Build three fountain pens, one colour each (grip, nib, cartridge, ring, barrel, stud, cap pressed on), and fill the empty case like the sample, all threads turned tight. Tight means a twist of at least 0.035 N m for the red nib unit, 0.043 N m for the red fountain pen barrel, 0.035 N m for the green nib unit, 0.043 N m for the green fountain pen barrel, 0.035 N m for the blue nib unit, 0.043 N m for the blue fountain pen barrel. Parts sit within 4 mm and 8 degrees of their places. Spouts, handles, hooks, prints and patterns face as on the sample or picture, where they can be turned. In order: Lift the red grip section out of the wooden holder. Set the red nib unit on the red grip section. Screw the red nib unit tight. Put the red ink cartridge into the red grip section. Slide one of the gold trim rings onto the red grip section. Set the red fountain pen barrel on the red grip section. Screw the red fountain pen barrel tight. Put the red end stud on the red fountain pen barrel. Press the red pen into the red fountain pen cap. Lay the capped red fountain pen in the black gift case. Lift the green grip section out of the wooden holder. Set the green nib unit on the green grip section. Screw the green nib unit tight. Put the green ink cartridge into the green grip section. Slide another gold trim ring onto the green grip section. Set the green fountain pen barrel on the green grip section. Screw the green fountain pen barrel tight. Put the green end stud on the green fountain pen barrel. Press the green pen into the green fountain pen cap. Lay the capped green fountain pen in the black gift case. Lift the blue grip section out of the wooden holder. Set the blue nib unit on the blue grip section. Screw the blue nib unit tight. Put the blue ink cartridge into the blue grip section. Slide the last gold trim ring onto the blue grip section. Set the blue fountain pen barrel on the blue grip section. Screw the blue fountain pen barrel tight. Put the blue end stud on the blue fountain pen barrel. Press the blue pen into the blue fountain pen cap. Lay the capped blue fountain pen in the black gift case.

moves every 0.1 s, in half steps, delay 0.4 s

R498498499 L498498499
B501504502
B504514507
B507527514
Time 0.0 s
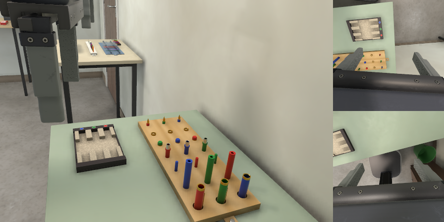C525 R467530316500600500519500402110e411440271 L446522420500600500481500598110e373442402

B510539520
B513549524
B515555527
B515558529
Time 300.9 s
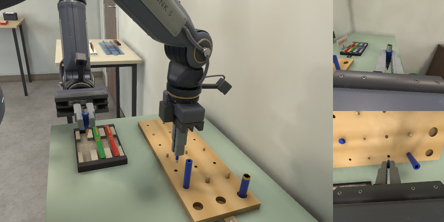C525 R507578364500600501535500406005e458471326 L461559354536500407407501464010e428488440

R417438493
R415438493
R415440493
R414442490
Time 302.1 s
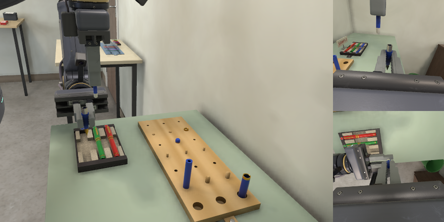C525 R463541358500600501535500406005e417442309 L460559354536500407407501464010e428488440

hold
hold
R499500502
R499502502
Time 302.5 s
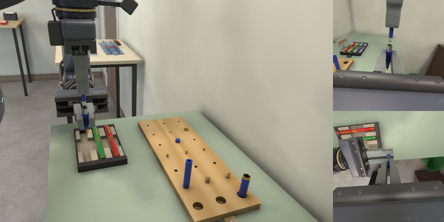C525 R459545357500600500535500406005e416441309 L461559354536500407407501464010e428488440

R497508501
R497516501
R497522501
R498524499
R498530499
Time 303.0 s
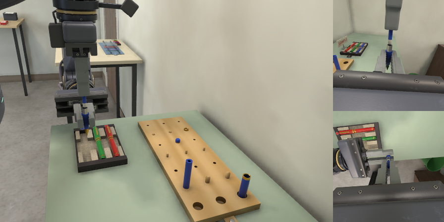C525 R459545357500600500535500406005e417442309 L461559354536500407407501464010e428488440

R497532501
R496534498
R496534498
hold
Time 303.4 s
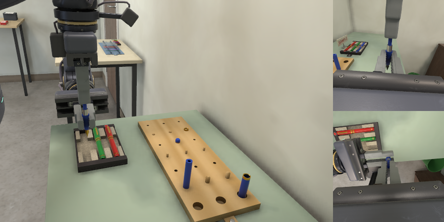C525 R459550357500600501535501406005e419442310 L461560354536501407407500464010e428488440

R496522498
hold
hold
R497514496
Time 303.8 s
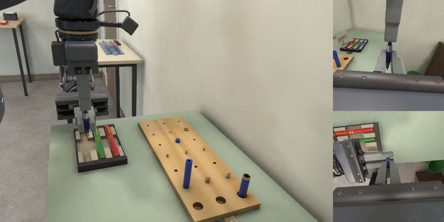C525 R459553357500600501535501406006e421443311 L460562354536503407407500464010e428489440

R497508496
R496496498
R496486498
R497486501
R497490501
R497492501
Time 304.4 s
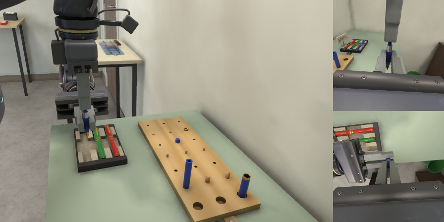C525 R459552357500600501535501406006e421443311 L461561354536502407407500464010e428489440

hold
hold
hold
R497496501500500500521
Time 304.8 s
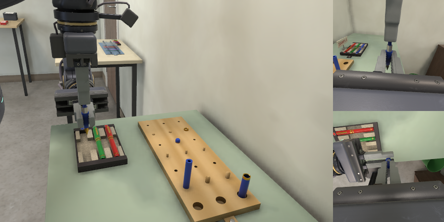C525 R459549357500600500535500406006e419442310 L461558354536500407407501464010e428488440

hold
hold
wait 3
R497494501
R497482501
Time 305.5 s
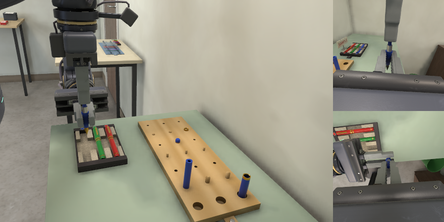C525 R459549357500600500535500406014e419442310 L461559354535500407407501465010e428488440

R501468503
R504458506
R520462518
R544476537
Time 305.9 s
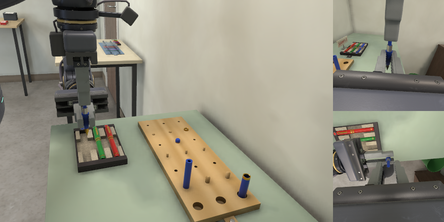C525 R459548357500600500535500406026e419442310 L461559354536500407407501464010e428488440

R565498553e568522535
R575520560
R575538560
R572550559
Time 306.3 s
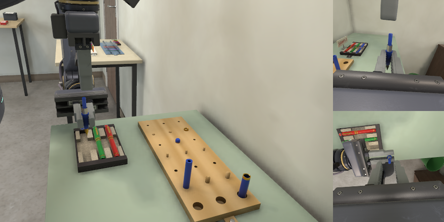C525 R462541359500600500535500406026e416441309 L460559354536500407407501464010e428488440

R569560560
R564560562
R564558566
R562556570
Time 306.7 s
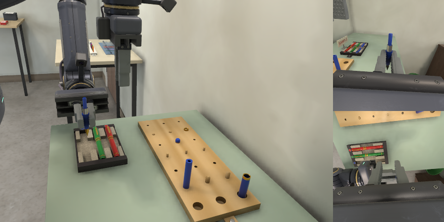C525 R478544371499600500535500406026e433448319 L461559354536500407407501464010e428488440

R560556573
R559552575
R559552575
R559556575
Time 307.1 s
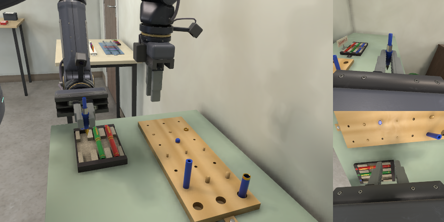C525 R493557385499600500535500406026e448460333 L461559354536500407407501464010e428488440

R551562564
R539570552
R526570534
R511562514
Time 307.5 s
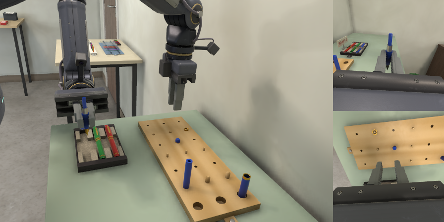C525 R507570401499600500535500406026e459478349 L461559354536500407407501464010e428488440

R501548503
R499530497
R498518499
hold
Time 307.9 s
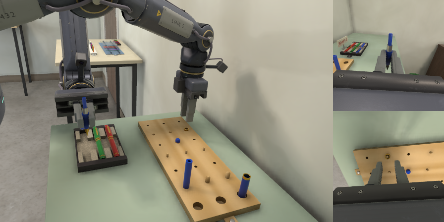C525 R516585412499600500535500406026e462499362 L461559354536500407407501464010e428488440

hold
R498498499
hold
hold
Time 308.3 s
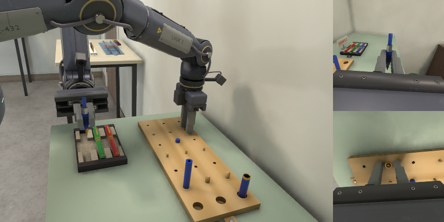C525 R516593413500600500535500406026e463504363 L460559354536500407407501464010e428488440

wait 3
R496498498500500500474
hold
hold
R498498499
hold
hold
R498492499
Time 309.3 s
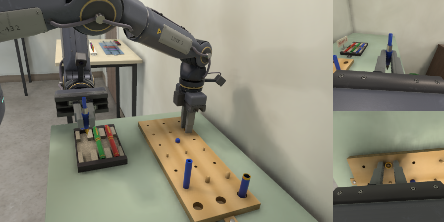C525 R516593413500600500535500406015e463504363 L460559354536500407407501464010e428488440

R498484499
R496466498
R495446497
R488428488e499450475
R474422470
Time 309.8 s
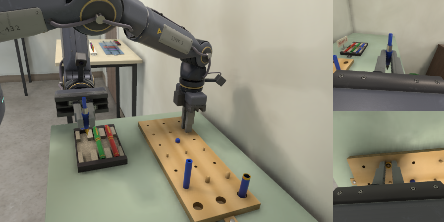C525 R516593413500600500535500406013e463504363 L461559354536500407407501464010e428488440

R463422453
R452426442
R446434437
R445438434
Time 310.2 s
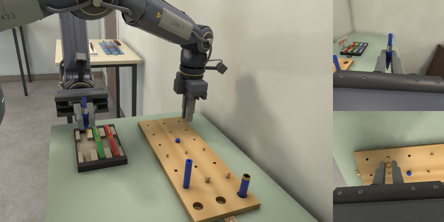C525 R515582412500600500535500406013e462496360 L460559354536500407407501464010e428488440

R445440434
R443442433
R440444431
R439450433
